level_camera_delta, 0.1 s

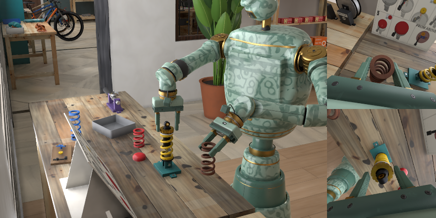R 11 562 1379, -2 100 1, -98 -2 -19, 62. L 147 578 1213, -69 60 -40, -50 1 87, 51. Base. Camera 745, 0 33 94, 100 1 0

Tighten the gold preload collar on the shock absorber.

R500500500500500500484 L500499500500500500490
